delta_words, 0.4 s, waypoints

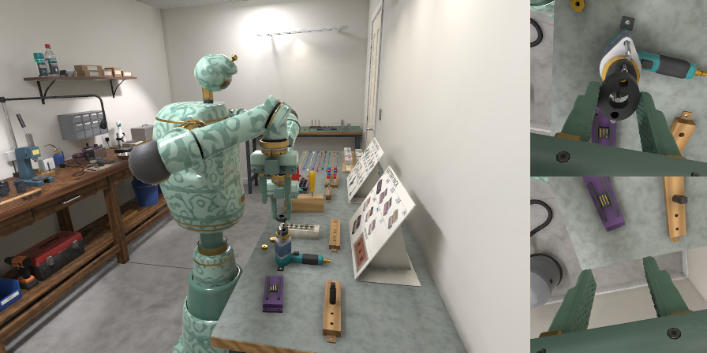R 16 287 736, 0 100 0, 98 0 -22, 48. L 39 439 967, -1 100 -1, 97 1 -24, 37. Base. Camera 613, -1 29 96, 100 4 0

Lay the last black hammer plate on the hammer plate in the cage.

R right 1 L left 2 down 9 near 4 tipaway 0 close 10 B500500500
